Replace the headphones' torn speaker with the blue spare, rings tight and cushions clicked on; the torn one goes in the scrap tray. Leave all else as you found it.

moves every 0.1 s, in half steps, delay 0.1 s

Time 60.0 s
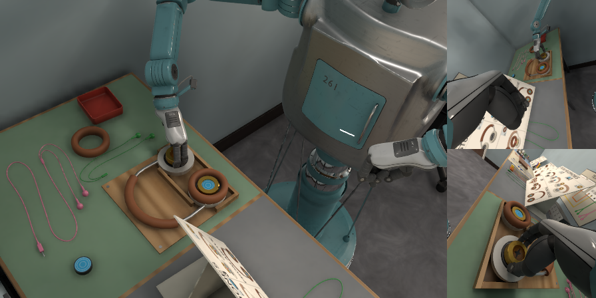C549 R489733442500600500541500409049t515514625i522578626m504578625e486656526 L585667375500600500599500485000t521456580i518455623m506456575e676639356

R502498499500400500500
R502498499500396500500e492514412
R502498499500394500500t501520496i499487498m501493498
R500498500501394502500t501522496i499486498
R500500500501394502500t501523496e508504404
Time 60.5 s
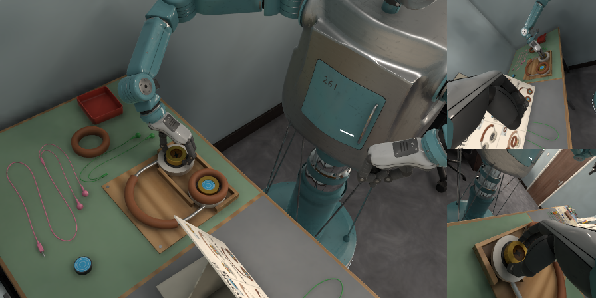C549 R489733442500600499594499466049t515514624i521578625m504577625e485660509 L585667375500600500599500485000t521456580i518455623m506456575e676639356

R500500500501396502500
R500498500501396502500
R500498500501394502500e518490428
R500500500501410502500
R499500498502450504500
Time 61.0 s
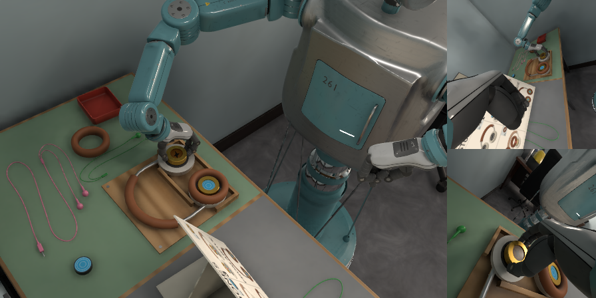C549 R489732442501600500577499564049t516514624i521578625m504577625e489660485 L585666375500600500599500485000t521456580i518455623m506456575e676639356

hold
R500500500499496503500
hold
hold
Rt500514498i500491499m500495499
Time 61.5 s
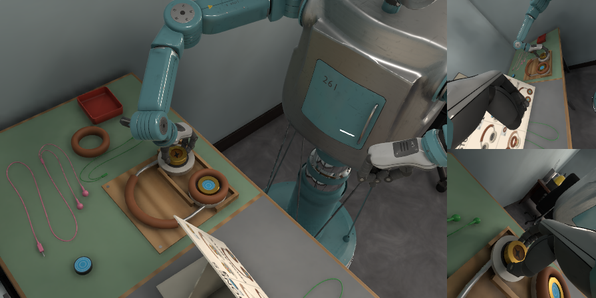C549 R489733442500600500567500574049t516514624i522579625m504577625e489660484 L585667375500600500599500485000t521456580i518455623m506456575e676639356

Rt500502500i500498500m500499500
Rt500499500i500501500m500501500
Rt500499500i500502500m500502500
Rt500499500i500502500m500502500
Rt500498500i500502500m500503500
Rt500493500i500507500m500508500
Rt499493500
Rt499496500
Ri499502500
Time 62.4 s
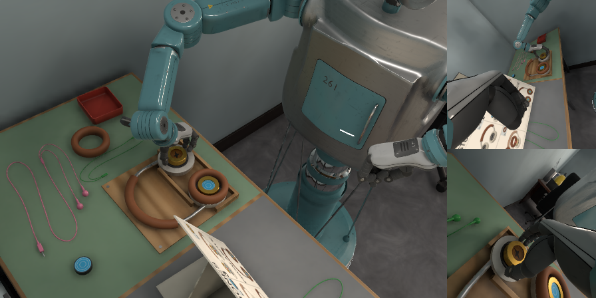C549 R489732442500600500567500574066t516506624i522587625m504586625e489660484 L585667375500600500599500485000t521456580i518455623m506456575e676639356

R500500500500510500500
R500500500500530500500
R500500500500556500500
R498500501500580500500e488504547
R498500501500596500500
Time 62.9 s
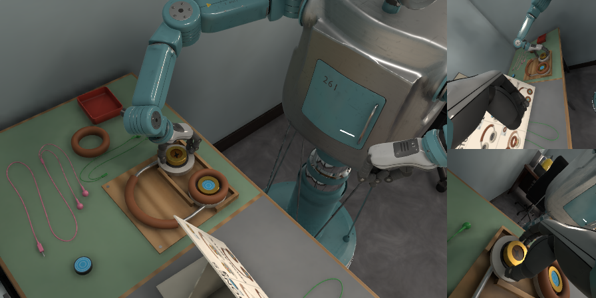C549 R489732442500600500586500552067t515506624i521588626m504587625e488661487 L585667375500600500599500485000t521456580i518455623m506456575e676639356

R500500500499604498500e484498580
R501500502499604498500
R500500500500604500500
R500500500500604500500e499488599
R500500500498604501500
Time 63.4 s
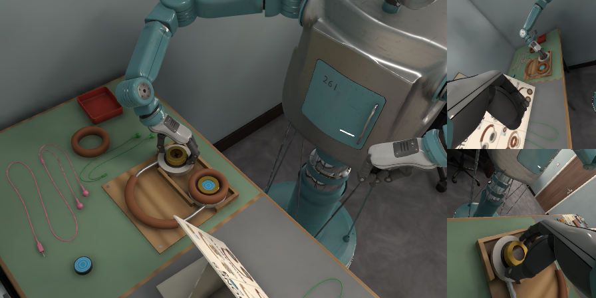C549 R489733442500600501588501452067t515506624i521588626m504587625e485660513 L585667375500600500599500485000t521456580i518455623m506456575e676639356

R500500500498600501500
R501500502498590501500e508478565
R501500502498580501500
R502500499497572499500e506474533
R502500499499564498500
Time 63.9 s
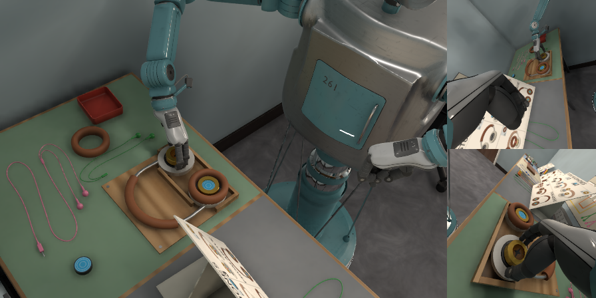C549 R488733442499600501527501404067t515506624i521588626m504587625e487654529 L585666375500600500599500485000t521456580i518455623m506456575e676639356

R502498499499558498500
R502500499500556500500
R501502502500560500500
R500500500500566500500
R497498499500572500500e500518491
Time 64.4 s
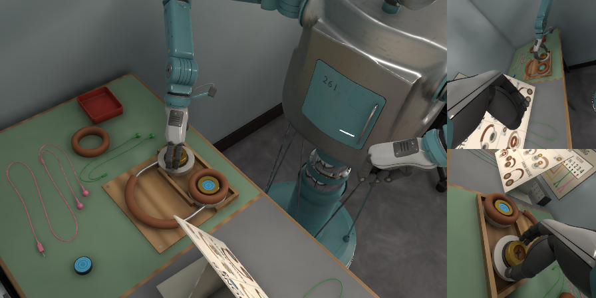C549 R489733442500600501480501402067t515506624i521588626m504587625e488654531 L585667375500600500599500485000t521456580i518455623m506456575e676639356

R496498497498584501500
R498498496498596501500
R499500498498604501500
R499500498498606501500e492534417
R500500500501606502500
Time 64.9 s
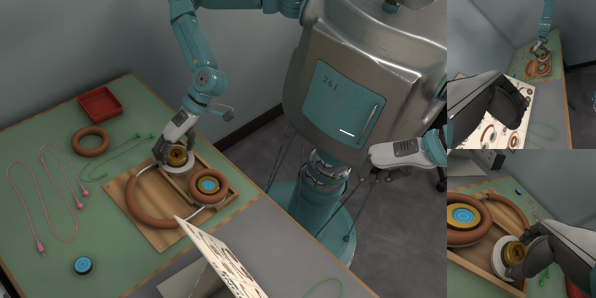C549 R489732442501600499410500457067t515506624i521588626m504587625e486663519 L585667375500600500599500485000t521456580i518455623m506456575e676639356

R500500500503604501500
R500502500502604499500e510534410
R500502500500600500500
R503500501503566501500
R503500501502526499500
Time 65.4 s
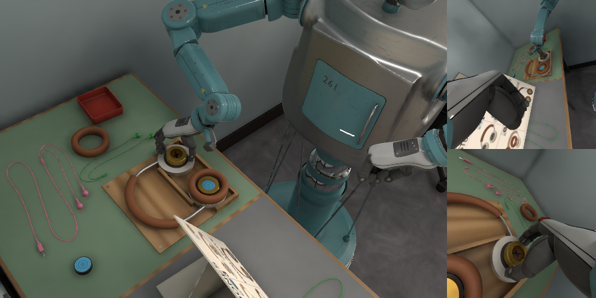C549 R489732442500600499407500537067t515506624i521588626m504587625e488671501 L585666375500600500599500485000t521456580i518455623m506456575e676639356

hold
R500500500500500500500
hold
Rt500502500i500498500m500498500
Rt500508500i500493500m500492500
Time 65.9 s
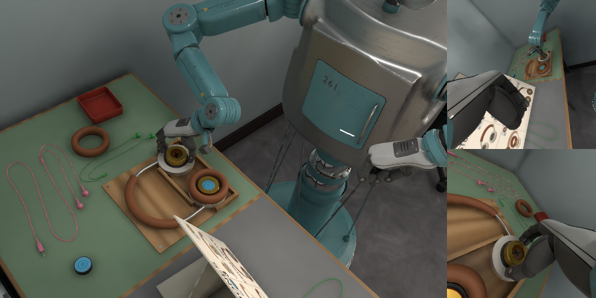C549 R489732442500600500409500542067t515506624i521588626m504587625e489672499 L585667375500600500599500485000t521456580i518455623m506456575e676639356

Rt500511500i500489500m500489500
Ri500495500m500497500
Rt500499500i500499500m500499500
Rt500511499i500492499m500495499
Rt502529493i500479496m501488497
Rt504545485i499469492m501483495
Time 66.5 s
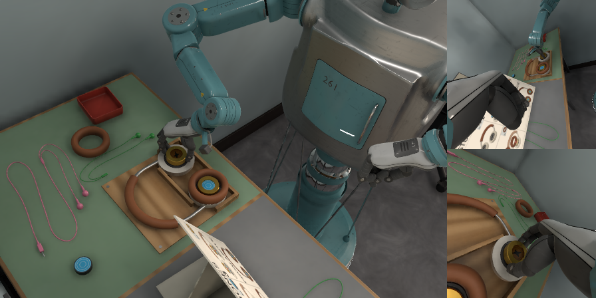C549 R489732442500600500409500541049t516515624i521579625m504578625e489672499 L585667375500600500599500485000t521456580i518455623m506456575e676639356

R500500500500498500500
R500500500500478500500t503540487i499471493m500484496
R500500500500454500500t502535490i500475495m500486497
R498500501500428500500t501528493i500480496m501489498e486470552
R499500498500408500500t501520496i500485498m501492499
R500500500500400500500t500514498i500489499m501494499
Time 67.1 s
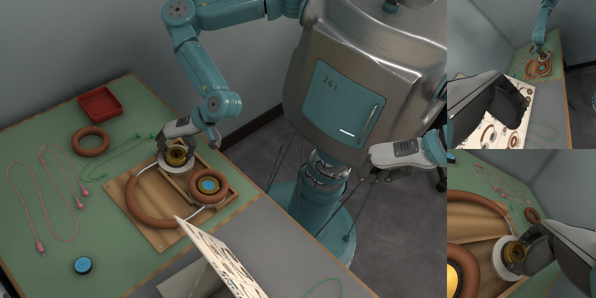C549 R489732442500600500401500512048t516516625i521579625m503577625e487669505 L585667375500600500599500485000t521456580i518455623m506456575e676639356

R500500500500396500500t500511498i500492499m501495499
R500500500500396500500t500508499i500494499m501496499e504460588
R502500499499396498500t500509499i500493499
R503502501501400497500t501515498i499490499m500494499
R503502501501406497500t502523496i499485498m500492498e505466536
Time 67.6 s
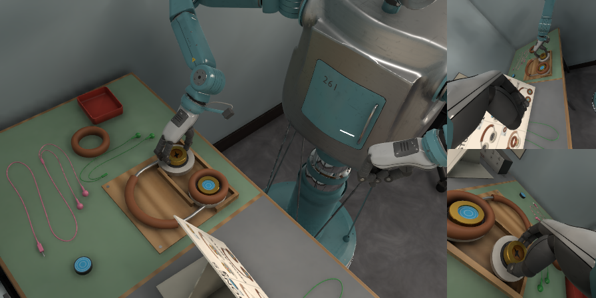C549 R489732442500600501439500421050t515514624i521579625m504578625e488658529 L585666375500600500599500485000t521456580i518455623m506456575e676639356

R502500499499418498500t502528494i499482497m500490498
R500500500498432501500
R500500500500440500500e495472489
R500500500500444500500t502525495i500484497m501491498
R497500499500446500500t501523496i500485498m501492498
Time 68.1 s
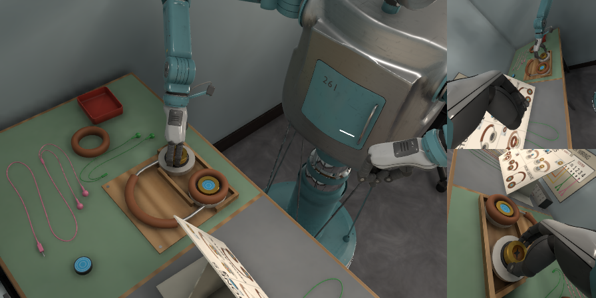C549 R489732442500600500495500400048t515515624i521579625m503577625e487652531 L585666375500600500599500485000t521456580i518455623m506456575e676639356

R499500498500444500500t501521496i499486498e496512484
R502500499500442500500t500519497i499487498m501493498
R503500501500438500500t500518498i499488499m501494499
R503500501500422500500t500517498i499489499
R502500499500404500500
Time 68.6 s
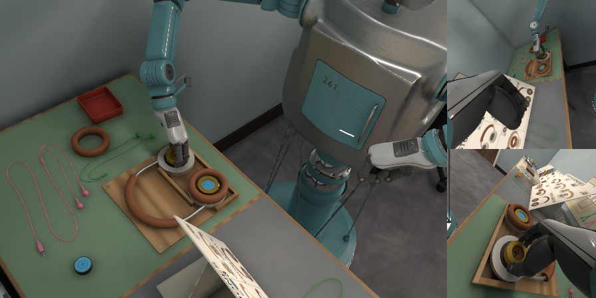C549 R489732442500600500545500411049t516514624i521579625m504577625e486654526 L585667375500600500599500485000t521456580i518455623m506456575e676639356

R502500499500396500500t500518497e492516412
R502500499500394500500
R500500500501394502500t500520497i500488499
R500500500501396502500e507506402
R499500498501396502500t500521496i500487498m500493498
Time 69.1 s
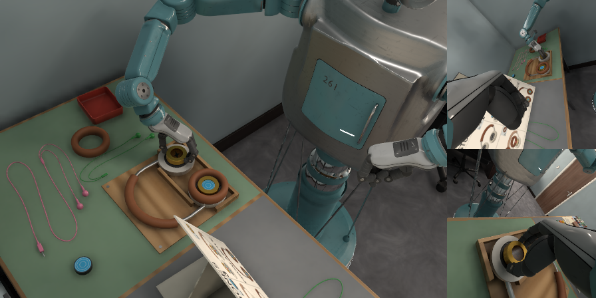C549 R489732442500600500600500490049t516514625i521579626m504577626e485659500 L585667375500600500599500485000t521456580i518455623m506456575e676639356

R499500498501394502500t500520497
R498500501501394502500t500519497e517494427
R498498501501404502500i499488498
R497494499502442504500
R497488499t501518497m500494499
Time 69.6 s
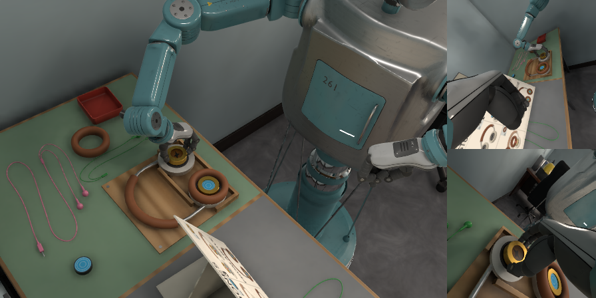C549 R489732442501600500570499571049t515514624i521578626m504577625e489658484 L585667375500600500599500485000t521456580i518455623m506456575e676639356

R498482501499496503500t501519497
R500480500
R500488500500500500500t501520497
R500496500
hold
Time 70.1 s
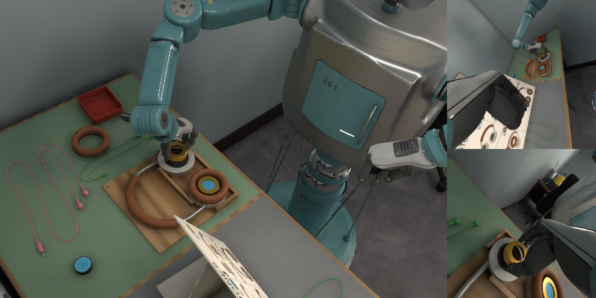C549 R489728442500600500567500574049t515514624i521579626m503577626e488656484 L585666375500600500599500485000t521456580i518455623m506456575e676639356

hold
hold
R499488494500510500500
R494476483500524500500
R487480466500550500500t501519497e504496487
R485490447500572500500e509504478
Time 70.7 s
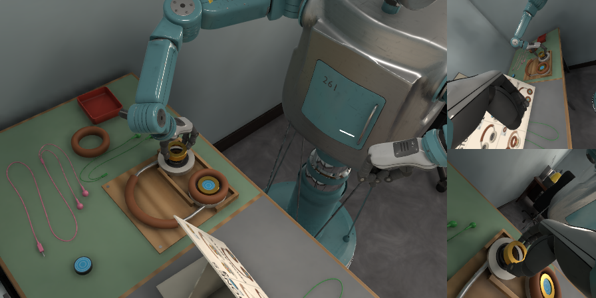C549 R488725439500600500576500565049t515514624i521579626m503577626e488655483 L585666375500600500599500485000t521456580i518455623m506456575e676639356

R482496437500586500500e509512482
R481500436500592500500e506514490
R480502434498594501500e502510499
R478500435498594501500e498506510
R479502437498592501500e494504519
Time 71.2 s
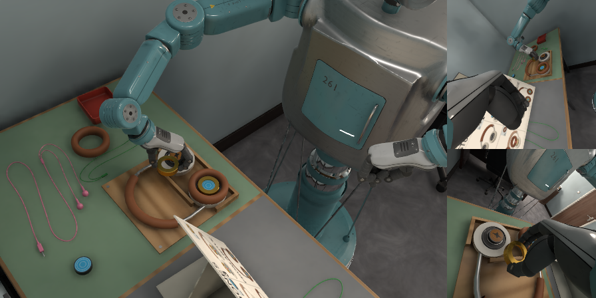C549 R483725425500600501600500499049t515514624i521579626m503577626e490658480 L585666375500600500599500485000t521456580i518455623m506456575e676639356

R482510442500584500500e493504521
R487532457498562501500e496516515
R492554475498536501500e504528500
R497560490498516501500
R501554497
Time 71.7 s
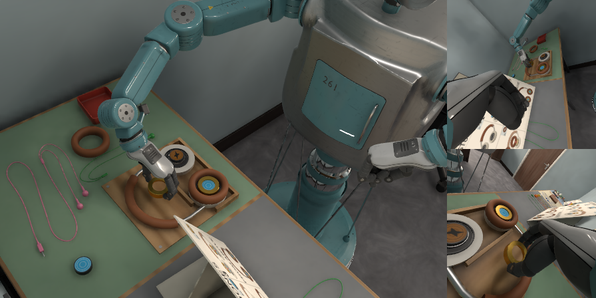C549 R479732412500600500579500438049t515514624i521579626m503577626e490663482 L585666375500600500599500485000t521456580i518455623m506456575e676639356

R500538500
R498524501
R500510500
hold
hold
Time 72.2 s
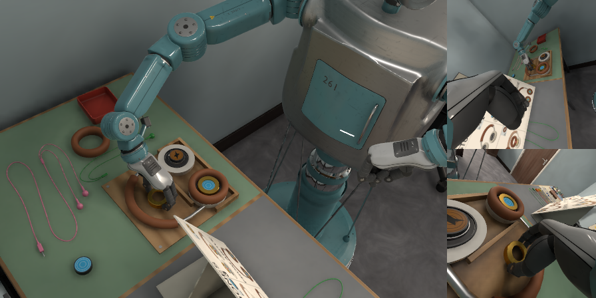C549 R479739412500600500578500438049t515514624i521578625m503577626e492666480 L585666375500600500599500485000t521456580i518455623m506456575e676639356

hold
Rt501510499i500494499m501497499
Rt500499500i500499500m500499500
Ri500501500m500501500
Rt500499500i500502500m500502500
Rt500499500i500503500m500503500
Rt500498500i500503500m500503500
Rt500494500i500506500m500507500
Rt500496500
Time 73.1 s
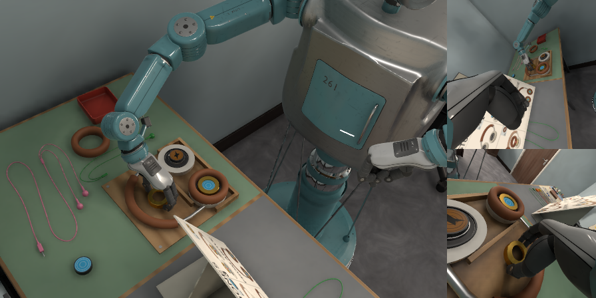C549 R479740412500600500578500438056t515511625i521582625m504581626e492666480 L585667375500600500599500485000t521456580i518455623m506456575e676639356

Ri500503500
hold
R500492500
R500478500
R500458500
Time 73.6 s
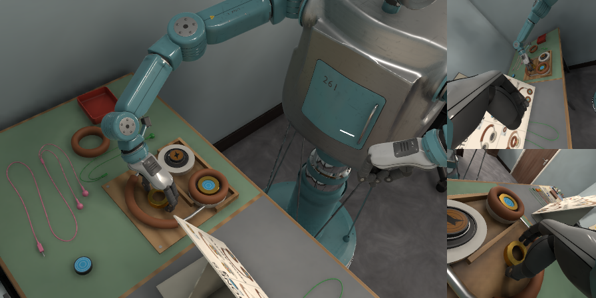C549 R479738412500600500578500438064t515507625i521586625m504586626e491665481 L585667375500600500599500485000t521456580i518455623m506456575e676639356

R500440500
R500436509500512500500e478454540
R505446522500532500500
R511464539500554500500
R515484551500572500500
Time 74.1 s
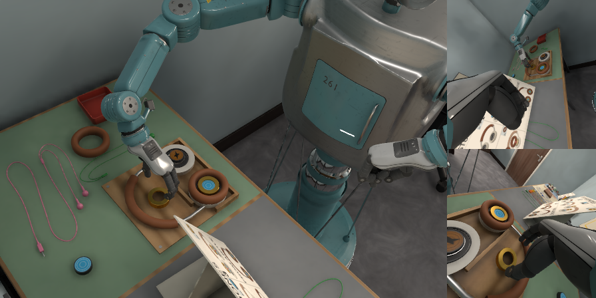C549 R480725415499600500568501426064t515507625i521586625m504586626e485655496 L585667375500600500599500485000t521456580i518455623m506456575e676639356

R518494554499574498500e488452600
R519498546499566498500e497452578
R516500541499560498500e501456551
R514500537499556498500e504466543
R514500537499552498500e506488546
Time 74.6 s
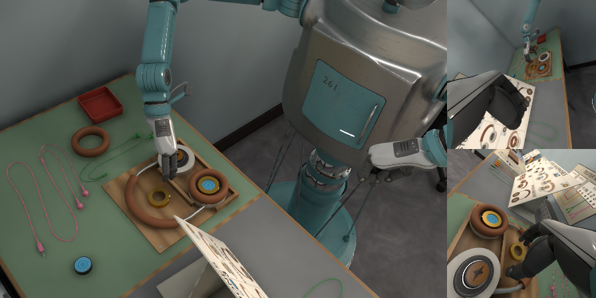C549 R484723427499600500513500401064t515507625i521586625m504586626e484643516 L585667375500600500599500485000t521456580i518455623m506456575e676640356

R515500535501550497500e507522553
R512502537502554499500e508540552
R511504544500564500500e511540553
R511504544498566501500e510530538
R507510532498552501500e505520520
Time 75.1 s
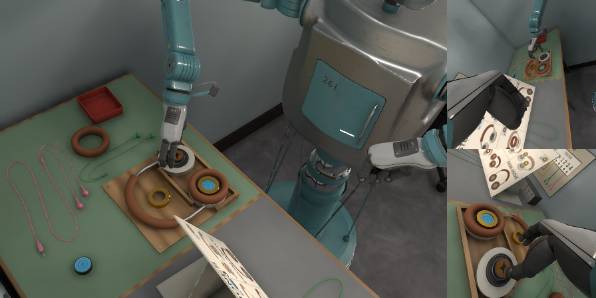C549 R488724438500600500463501407064t515507625i521586625m504586626e487650529 L585667375500600500599500485000t521456580i518455623m506456575e676639356

R505516518498532501500e502514504
R502512508500514500500
hold
hold
hold
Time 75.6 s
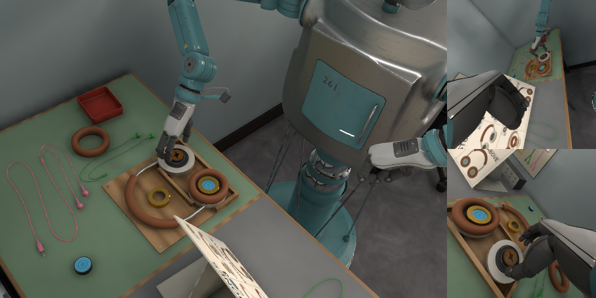C549 R489726442500600500445500417064t515507625i521586625m504586626e487652530 L585667375500600500599500485000t521456580i518455623m506456575e676639356

hold
Rt500504500i500496500m501496500
Rt500505500i500495500m501495500
Rt500505500m500495500
Rt500504500i500495500m500495500
Rt500501500i500499500m500499500
Rt501513499i500491499m500495499
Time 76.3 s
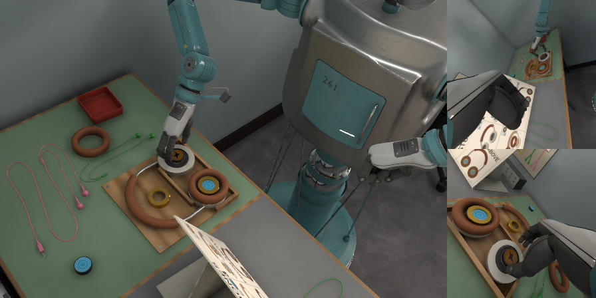C549 R489726442500600500445500416053t515512625i521580625m504580626e487652529 L585667375500600500599500485000t521456580i518455623m506456575e676639356

Rt500502500i500499500m500499500
hold
R500504500
R500518500
R500530500
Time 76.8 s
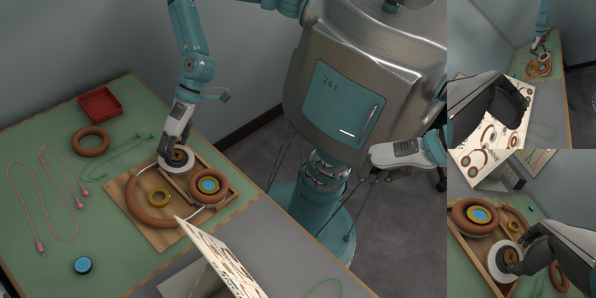C549 R489727442500600500445500416048t515515625i521579625m504578626e487653529 L585666375500600500599500485000t521456580i518455623m506456575e676639356

R500528500
R502520499
R500518500
R500514500
R500508500
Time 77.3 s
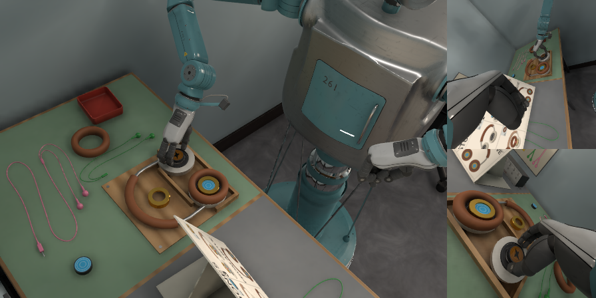C549 R489733441500600500445500417049t515515625i521579625m504579626e487655528 L585666375500600500599500485000t521456580i518455623m506456575e676639356

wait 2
Ri500496500m500495500
R500502500i500495500m500494500
Ri500495500m500499500
Ri500495500
Ri500499500m500498499
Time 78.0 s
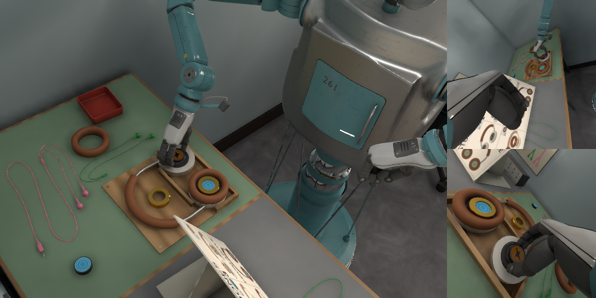C549 R489733441500600500445500416047t515514624i521575625m504577626e487656527 L585667375500600500599500485000t521456580i518455623m506456575e676639356

Rt500505499i500497499m500497499
Rt500508499i500495499m500496499
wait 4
Rt501506500i500496500m500495500
Rm500495499
Rt500505500i500498500
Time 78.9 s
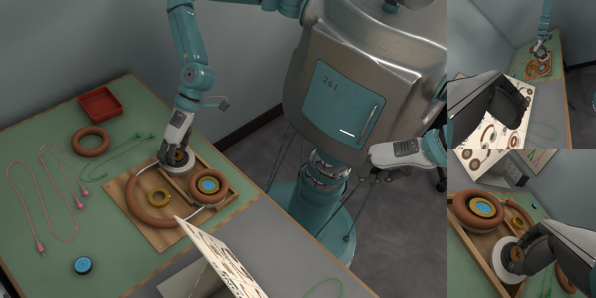C549 R489733441500600499445499416039t515518624i521569625m504576626e487656528 L585667375500600500599500485000t521456580i518455623m506456575e676639356

Rt500505499
Rt500506499
R501502502t501507499i500498499
R501496502t501508499m500494499
R501486502
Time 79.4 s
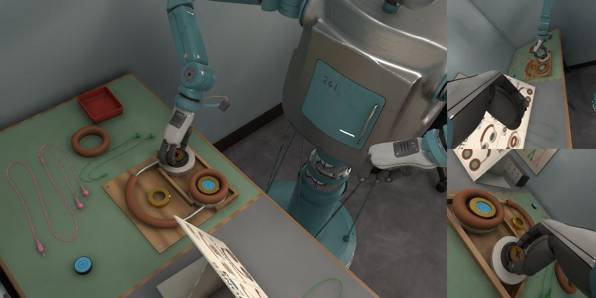C549 R489733442500600500445500416037t515519624i521569625m504574625e487655528 L585667375500600500599500485000t521456580i518455623m506456575e676639356

R500468500t501508499i499495499m500495499
R496452502500502500500t500504499m500498500
R486434512500506500500t500502500i499495500
R469432527500512500500t500504500
R445456550500524500500t500506499i500495499
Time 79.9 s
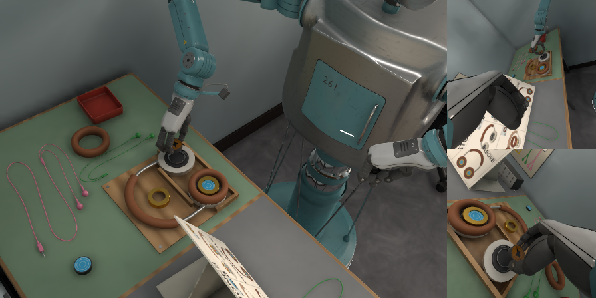C549 R487721443500600500443500418035t515520624i521569625m504570625e487652531 L585667375500600500599500485000t521456580i518455623m506456575e676639356

R423484568500534500500t500504499i500497499
R413498576502536499500
R413500576502536499500t501505499i500496499
R414500575500536500500t501506499i500495499m500499500
R414500575501538502500
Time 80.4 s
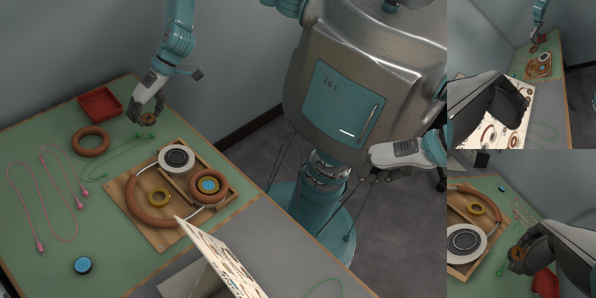C549 R466718461501600500421501439035t515520624i521569625m504570625e494650546 L585667375500600500599500485000t521456580i518455623m506456575e676639356

R414500575501538502500t501506500m500498500
R414500575500536500500
R413500576500536500500
R415500572501536502500t500507499i500494499
R423500568501534502500
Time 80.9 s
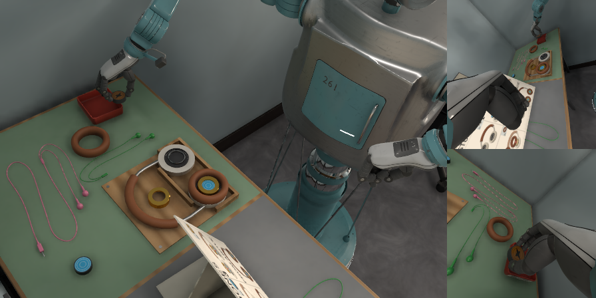C549 R441718484500600500404500472034t515520624i521569625m504569625e498650553 L585666375500600500599500485000t521456580i518455623m506456575e676639356

R433500558501528502500t500509499i500493499m500498500
R448500544501522502500t501508499
R465500529500516500500i499494499
R483498515
hold
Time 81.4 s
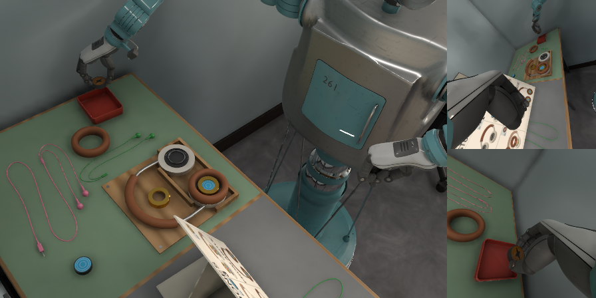C549 R430718494501600500401501490034t515520624i521569625m504569625e498650552 L585667375500600500599500485000t521456580i518455623m506456575e676639356

R500500500501500502500
hold
hold
R502514495500498500500
R503528492
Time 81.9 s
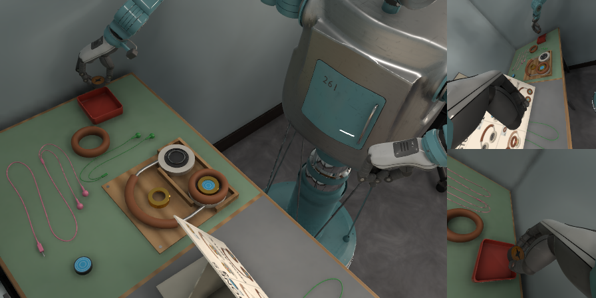C549 R430719494500600500401500489034t515520624i521569625m504569625e498650552 L585666375500600500599500485000t521456580i518455623m506456575e676639356

R504548489500498500500
R504562489500498500500
R504566494500498500500
R503560496
R502546499
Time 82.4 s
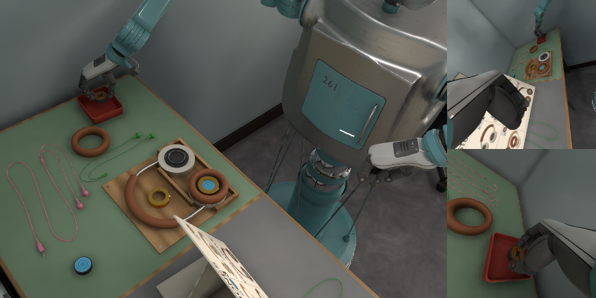C549 R430732492500600500401500488034t515520624i521569625m504569625e495652548 L585667375500600500599500485000t521456580i518455623m506456575e676639356

R500530500
R500518500
R500514500
R500508500
hold
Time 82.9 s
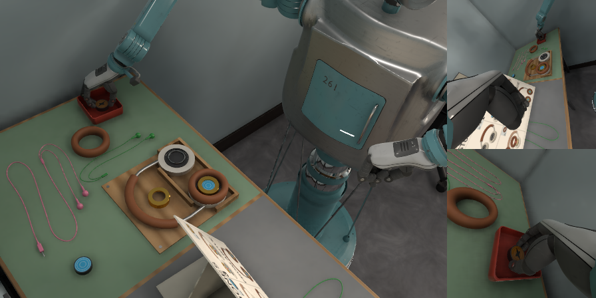C549 R430739492500600500401500488034t515520624i521569625m504569625e494655545 L585666375500600500599500485000t521456580i518455623m506456575e676639356

R500500500
hold
Rt500506499i500496499
Rt500502500i500498500m500499500
Rt500499500i500501500m500501500
Rt500499500i500501500m500502500
Rt500498500i500502500m500503500
Rt500498500i500503500m500503500
Rt500496500i500504500m500503500
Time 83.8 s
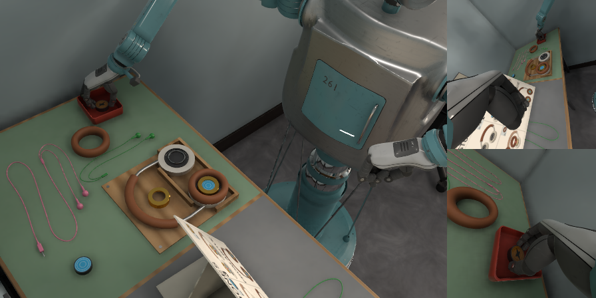C549 R430739492500600500401500488039t514518625i521571626m504572626e494655545 L585667375500600500599500485000t521456580i518455623m506456575e676639356

Rt500498500i500504500m500504500
Rt501501500
hold
hold
R500492500
R500482500
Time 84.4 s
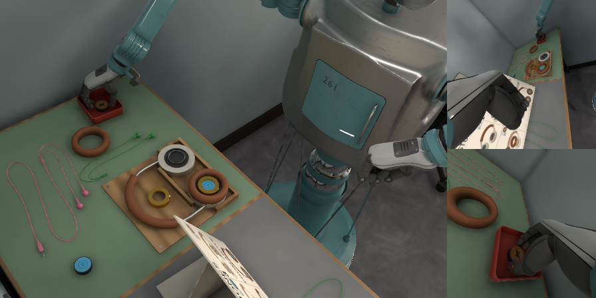C549 R430739492500600500401500488043t515517625i521575626m504576626e494655546 L585667375500600500599500485000t521456580i518455623m506456575e676639356

R500466500
R502452495500498500500
R508438476500496500500
R514436453500490500500
R522456424500486500500
